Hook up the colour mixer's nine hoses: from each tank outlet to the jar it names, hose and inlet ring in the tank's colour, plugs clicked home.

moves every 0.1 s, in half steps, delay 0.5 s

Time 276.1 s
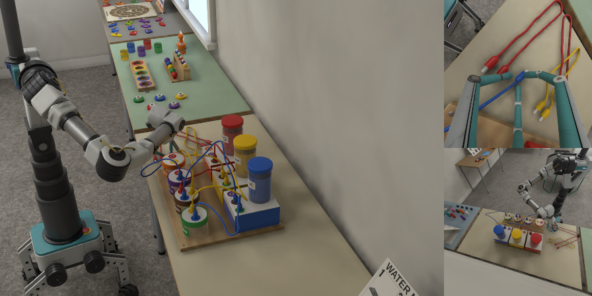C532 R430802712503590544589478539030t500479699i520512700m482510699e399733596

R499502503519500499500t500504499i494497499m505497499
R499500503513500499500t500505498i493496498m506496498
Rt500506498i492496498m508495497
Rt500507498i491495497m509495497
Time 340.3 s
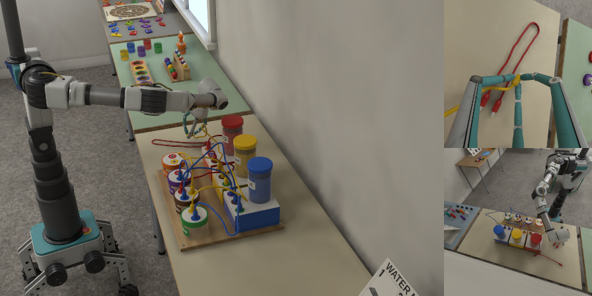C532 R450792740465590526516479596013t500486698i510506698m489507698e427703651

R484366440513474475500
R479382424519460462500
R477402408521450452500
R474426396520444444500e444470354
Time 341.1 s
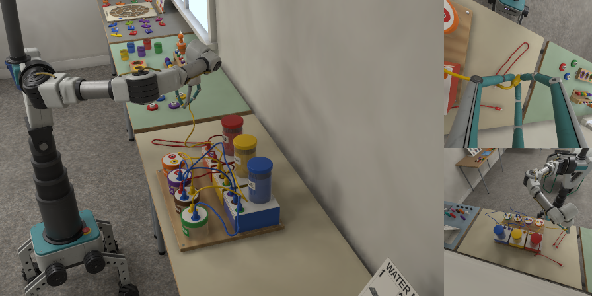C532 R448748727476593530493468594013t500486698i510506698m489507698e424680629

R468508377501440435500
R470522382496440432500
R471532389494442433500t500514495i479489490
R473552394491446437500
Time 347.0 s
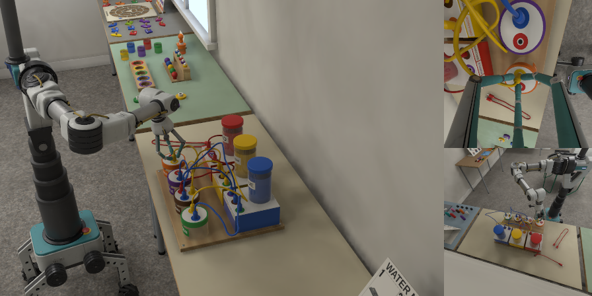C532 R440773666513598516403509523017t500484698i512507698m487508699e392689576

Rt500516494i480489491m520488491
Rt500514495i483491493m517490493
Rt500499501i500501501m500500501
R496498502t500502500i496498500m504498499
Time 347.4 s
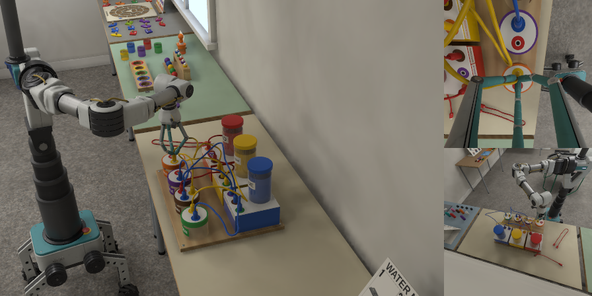C532 R440770667500600500403499523003t500489697i505503696m494503696e402685587

R496502500t500503499i496498499
R497508499t500506498i493497498m508496497
R497518497t500507498i492496497m509495497
R496526495t500504499i495498499m506497498
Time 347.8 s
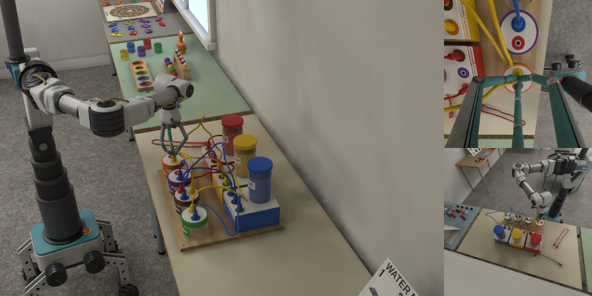C532 R440770667500600500403500523002t500490697i505503697m495503697e402685587

R496532495
R495534493
R498528494
R498530494
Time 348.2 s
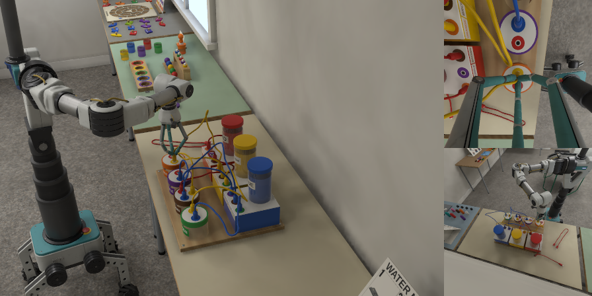C532 R440770667500600501403500523003t500489698i505502697m494503698e402685587

R498530494
hold
hold
hold
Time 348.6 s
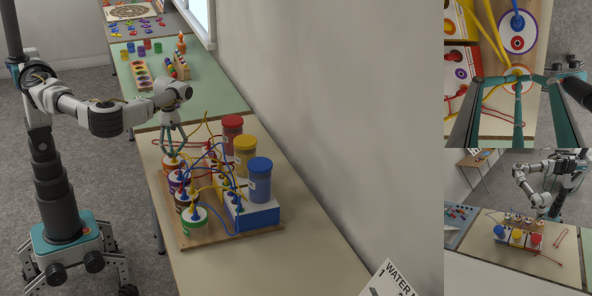C532 R440772666500600501403500523003t500489698i505503697m494504697e402686586

hold
hold
hold
R497508499
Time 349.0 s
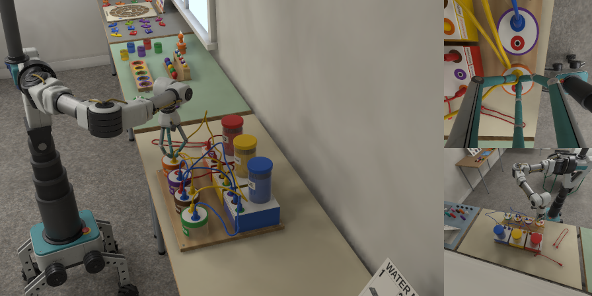C532 R440773666501600501403500523006t500489697i506505698m493506698e402687586

R498494501
R499484503t500503500i497497499m504496499
R499476503t500498501i504500500m497500500
R500474504t500491501i512505501m490504501
R497470503t500495501i508503501m493503501
R497460503t500492501i509505501m491505501
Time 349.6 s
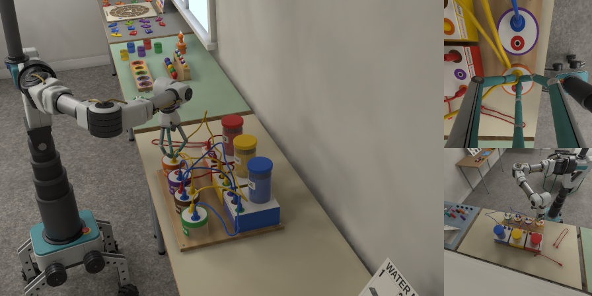C532 R440773666501600501403500523006t500489698i506505698m493506698e402687586

R496442502t500488501i509505501m491505501
R497412503t500481500i512508500m487507500
R496386502t500483500
R497364503i505503500e497462503
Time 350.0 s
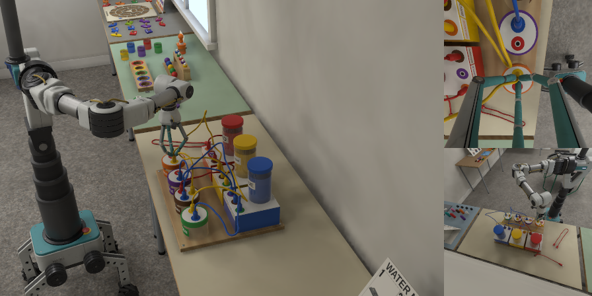C532 R440770666500600501403500523011t500486699i510505698m490506699e402686586

R499352503t500501500e499454507
R499346503t500506500
R496344502t500507500
R499344503
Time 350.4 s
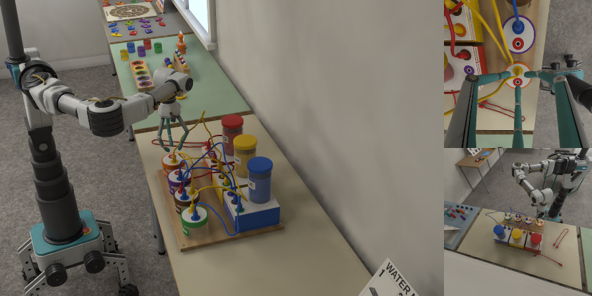C532 R440762667500600501403500523041t500471700i522513700m478513700e402684586

R500350511497492499500t500502500i497498500m502499500
R508390534495466493500t500507500i493496500m507496500
R514436559495438487500i495497500m505497500e525456550
R520480574491416484500t500507498i493496498m507496498
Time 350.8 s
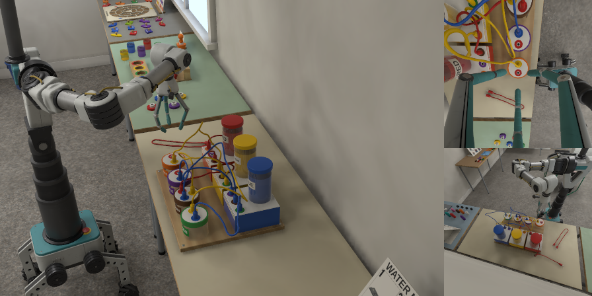C532 R440738667500600501403500523053t500465700i527516700m473515699e402677587

R522506578490408482500t500502500i498499500m501500500
R523522581488406481500t500504500i497498500m503498500
R524534583486408482500m502499501
R525546587482408484500t500504499i495497499m505497499
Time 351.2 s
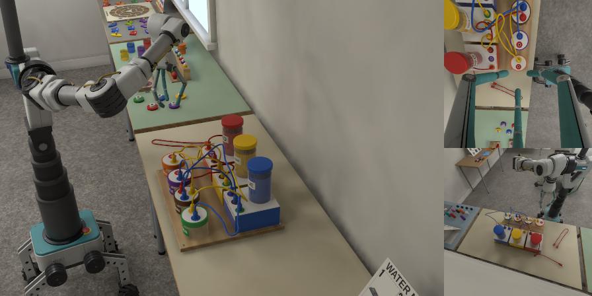C532 R441713668501600500401501517045t500470700i524514700m475514699e404669593

R525556591480408482500t500511496i484491495m515492495e533500564
R526568593476408484500t500502499i497499499m503499499e535506568
R526578593474408485500t500497502i504503502m496502502e533508569
R526590589472408486500
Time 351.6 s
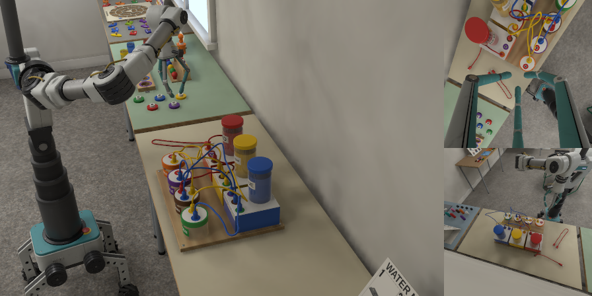C532 R446712681511599498406510466033t500477699i519511699m480512699e409664602

R525602587470410486500
R522616580469414487500
R520626574469420487500i501500500
R518636564471432488500e527546569
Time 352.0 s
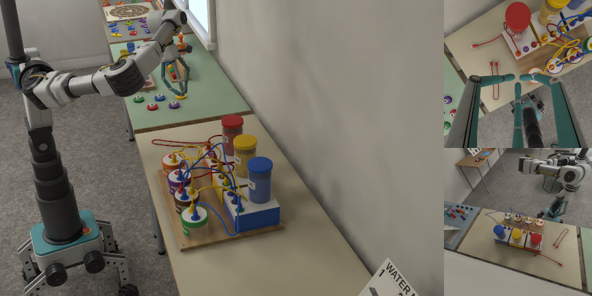C532 R451721696523597495439510421010t500486697i508505696m491506696e416663614

R514640555476444490500e522548562
R511644543484460494500
R508646534490472496500
R504640524495484498500
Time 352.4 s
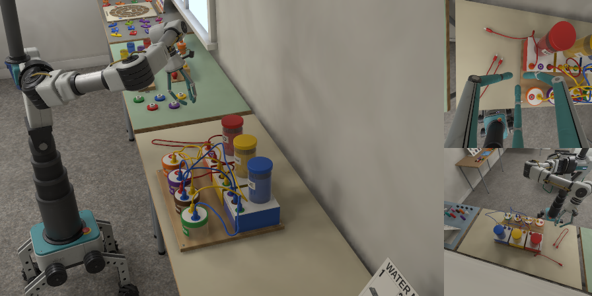C532 R457738711533594493488497401028t500479700i517510700m482510699e421667628

R502628516497492497500
R500608511499496498500
R498586505
R497562503
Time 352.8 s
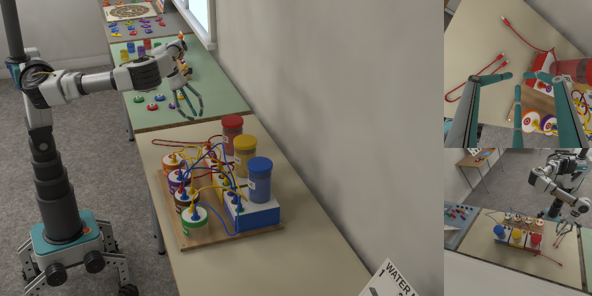C532 R461762721541591492523481405028t500479700i518510700m482510700e426675641

R496542502
R498524501
R498510501
hold
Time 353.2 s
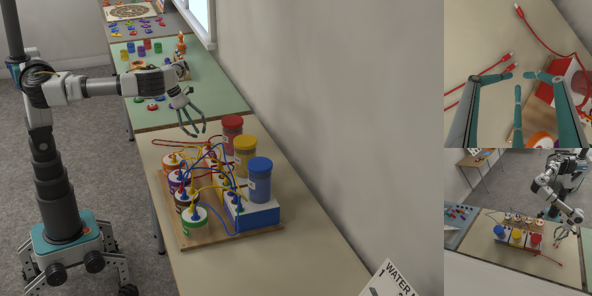C532 R462783724543590492530478407028t500479700i518510700m482510700e427686648

hold
hold
R509512516
R519524529
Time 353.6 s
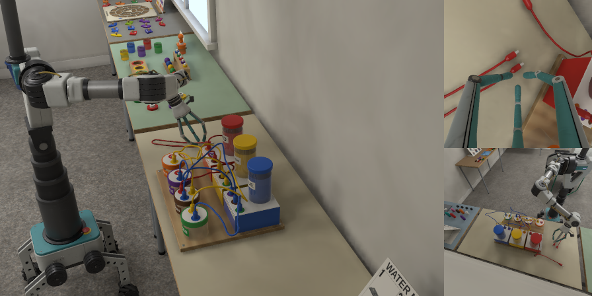C532 R462794725543590493530478407028t500479700i518510700m482510700e428691649

R519534529
R511532517
R502526506e500512515
R500518500e500508504
R502508499
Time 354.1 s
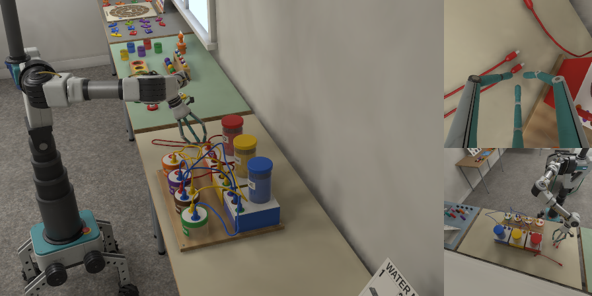C532 R462795725543590493530478407028t500479700i518510700m482510700e428692650

R504506498
R507506497
R511506495t500501500i499500501m501500500
R511506495498502496500t500505498i495497499m506497498
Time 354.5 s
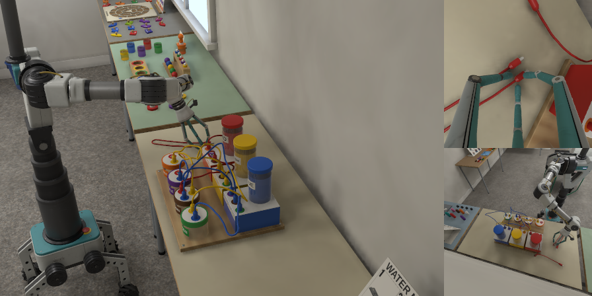C532 R465801729543590492530478407028t500479700i518510700m482510700e428696655

R508506494498502490500t500508498i489494497m509495497
R505506496495500483500
R501504497496500480500t500504499
R500504500496500480500m505497498
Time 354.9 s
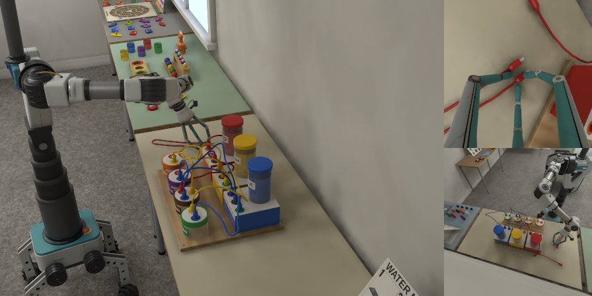C532 R466802729543590493530478407029t500479700i519510699m482510700e428696655

R500502500497500482500t500504499i492497498m507497498
Rt500504499i491496498m508496498
Rt500506498i490496497m509495497
Rt500507498i489495497m510495497
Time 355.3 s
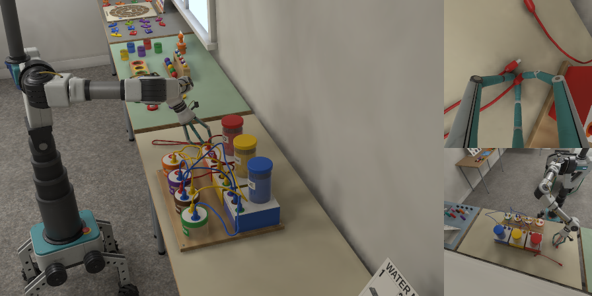C532 R468802728548587492528476407018t500486698i516508698m488507698e427696656

R499500498499500498500t500508497i488494496m512494496
Rt500508497i487493495m513493495
hold
R498498501
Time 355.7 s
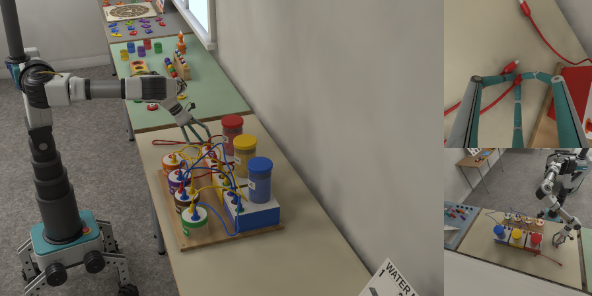C532 R469803728557582490526471408016t500486698i515507698m488506698e427696659

hold
hold
R498476501t500511496i483492493m516491493
R500450500t500512495i480490492m519490492
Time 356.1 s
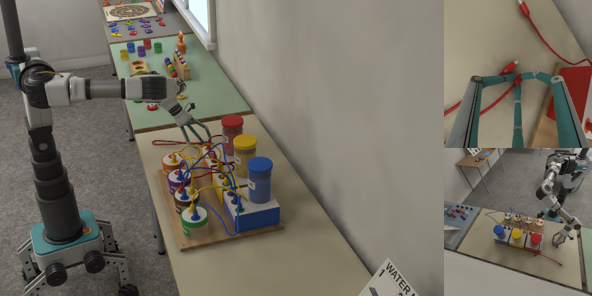C532 R469803728558581490526470408015t500487697i514507698m488506698e427696659

R503412501t500513496
R505388502503500501500t500512496
R512366502504502500500i480489492
R515356500509504501500e495424452
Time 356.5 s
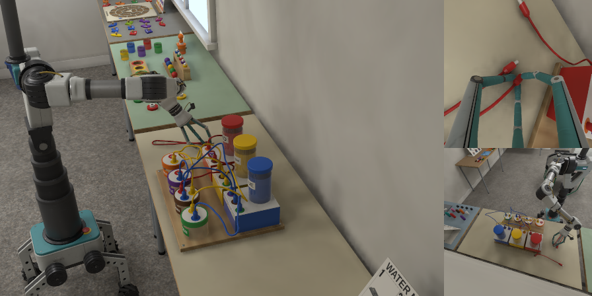C532 R469803728558581490526470408015t500487697i514507698m488506697e427696660

R520348500516506502500
R522346500522510502500
R525348498529514503500
R527350497535516505500
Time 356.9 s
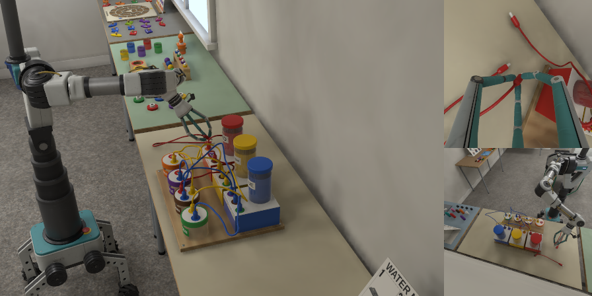C532 R470788728558581491526471408014t500488697i514507698m489506697e428689656

R530350498539520505500
R532348498544524506500
R532348498546528507500e482470440
R532350498547530509500e482470451
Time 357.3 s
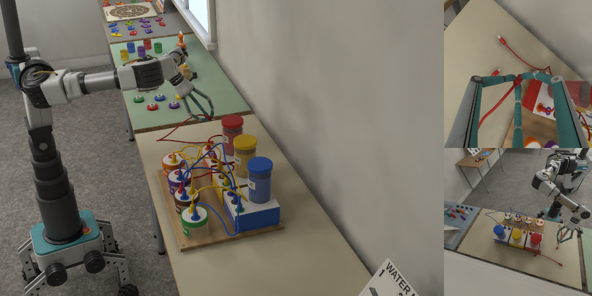C532 R474763728557582497522481404014t500488697i514507698m489506697e426677648

R532350498548530512500i479490491
R532352498551532513500
R530350498554534516500
R527350497555536518500
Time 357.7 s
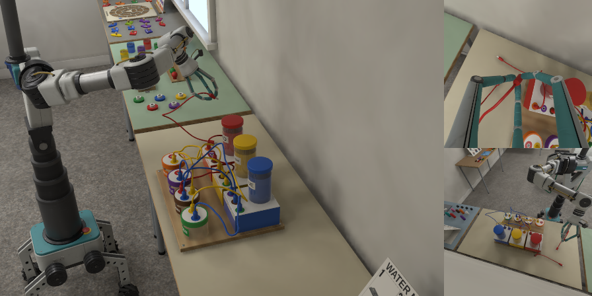C532 R479738729554584509510505401014t500488697i514506698m489506697e424670636

R518354497558540524500
R510364498558544526500e489482483
R484396502552544526500
R457434507542542524500t500512496i477489491m521489491
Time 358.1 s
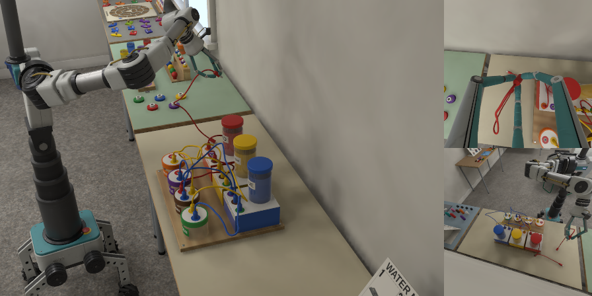C532 R485712729551583524490533406014t500488697i514507698m489506697e421665629

R437468511531540522500t500515494i474487488m524487488
R429486512526538522500t500513495i476488489m522488490
R427498511524538522500t500511496i479490491m519490492
R426502509524538522500
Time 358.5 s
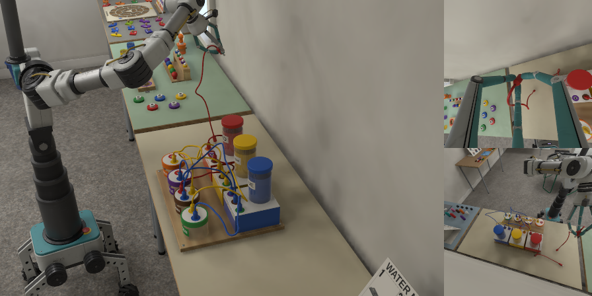C532 R488688730547579540463559428014t500488697i514507698m489506697e419662625

R423504508523540523500t500514495i478489491m519489492
R422504511523540523500
R420504510523540523500
R415506509525540524500
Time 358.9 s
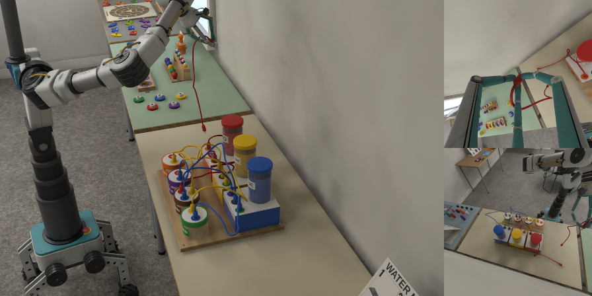C532 R479682731547577544440564452014t500488697i514507698m489506697e417660622

R410508507525540524500e490492482
R405514507523540523500e490488487
R400526509520540522500
R403544506520540522500
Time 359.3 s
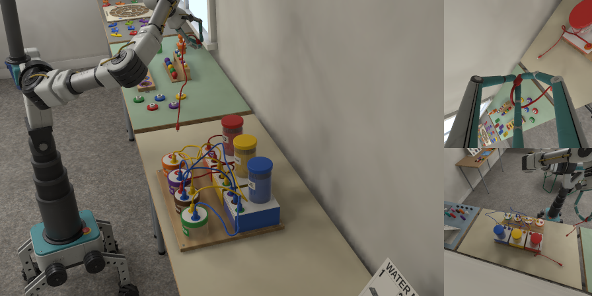C532 R466683733547577544424560477014t500489697i514507698m489506697e416659620

R440574486517542521500
R483598459516542522500t500515495i476488490m521488491
R523608430515542520500t500517494i473486488m524486489
R541602411514542518500t500513496i478489491m520489492e482562421
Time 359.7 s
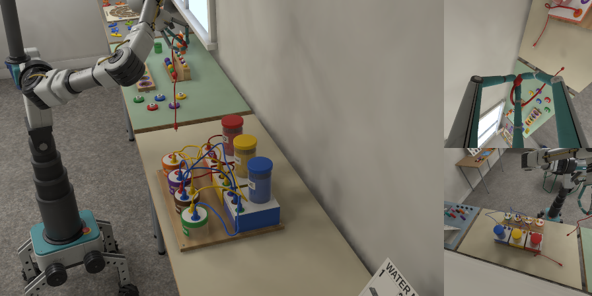C532 R451685733547577544414551504014t500489697i514507698m489506697e415657618

R551590399512540514500e471560410
R557580394510538513500e465558411
R564574393509536511500t500514495e463562416
R567572392506534510500e459556422
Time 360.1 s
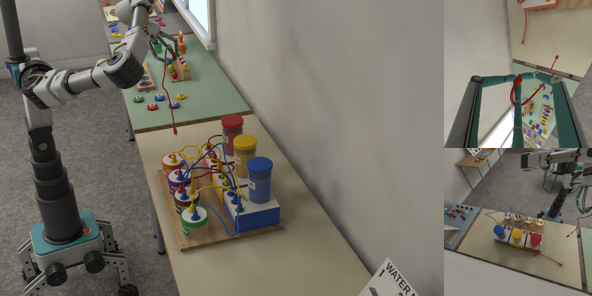C532 R442698730548578540413538531013t500489697i514507698m489506697e414658616

R568574394506530508500e458554431
R568576398502526506500e459550437
R566584403499522503500e462548446
R563592411496518500500e467540457
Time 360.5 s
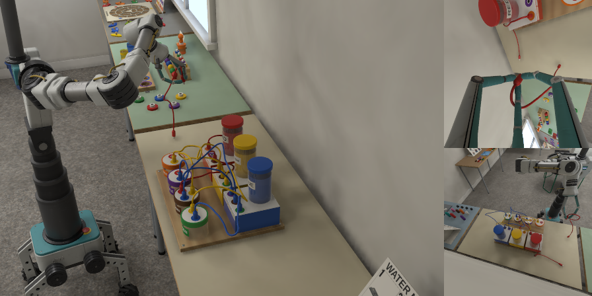C532 R452715712550580534420527553014t500489697i514507698m489506697e411669602

R555606423493514499500e474536470
R546616438490508498500e484530478
R534622456490504498500
R521618472490502498500
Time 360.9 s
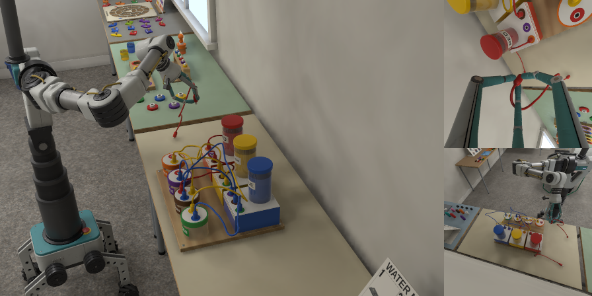C532 R465728694551581528429521567014t500489697i514507698m489506697e404678590

R509602485
R502582495
R497558499
R496540502
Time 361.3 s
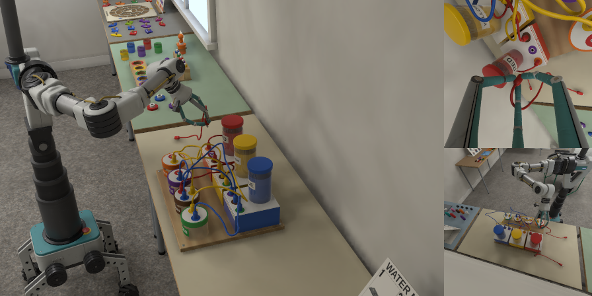C532 R474744681553582521434524572014t500489697i514507698m489506697e400684584

R496524502
hold
hold
hold
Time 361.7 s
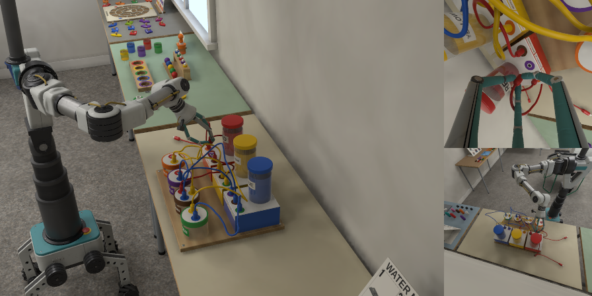C532 R477764677554582517435527571014t500489697i514507698m489506697e401688585

hold
R498498501
R498500501500500504500
R500504500498500510500
